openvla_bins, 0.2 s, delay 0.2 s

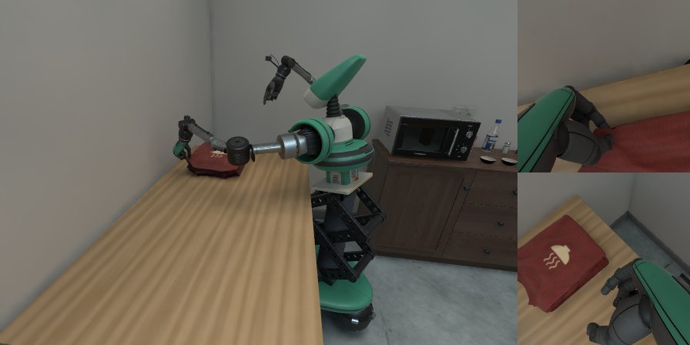R 45 -387 1481, -30 92 -27, -36 15 92, 27, tips 15 18 124, 15 76 125, 6 43 74, -10 40 66, -21 39 59. L -373 -79 1457, 32 62 72, 94 -32 -14, 0, tips 15 -40 123, 16 -56 124, 6 -45 63, -10 -43 56, -22 -41 51. Base. Camera 1434, 4 -91 -42

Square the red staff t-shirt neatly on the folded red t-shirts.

128 128 128 128 128 128 72 128 128 128 128 128 128 128 128 128 128 128 128 128 128 128 124 128 128 128 123 135 0 127 139 132 126 118 131 128 128 131 128 128 132 128 130 133 128 128 128
